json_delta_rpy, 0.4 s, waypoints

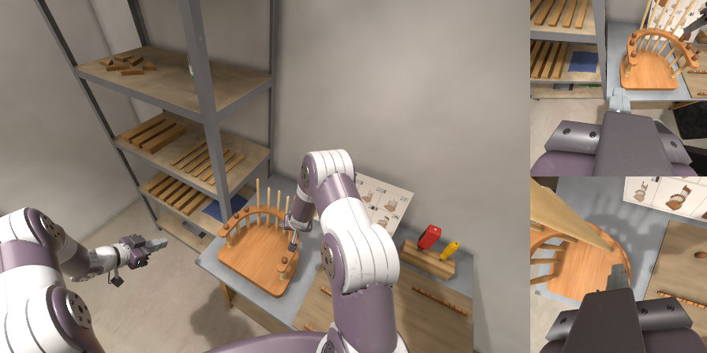R 515 -248 1008, 40 -14 -90, -32 -95 0, 0. L 510 224 1074, 50 -65 -57, -81 -59 -3, 0. Base. Camera 24 -17 1780, 71 -16 -69, -22 -98 0

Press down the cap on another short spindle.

{"right": {"position": {"x": 2.0, "y": -1.9, "z": -16.5}, "rotation": {"roll": 0.0, "pitch": -0.1, "yaw": 0.0}}, "left": {"position": {"x": 0.0, "y": 0.0, "z": -0.1}, "rotation": {"roll": 0.0, "pitch": 0.1, "yaw": 0.0}}}
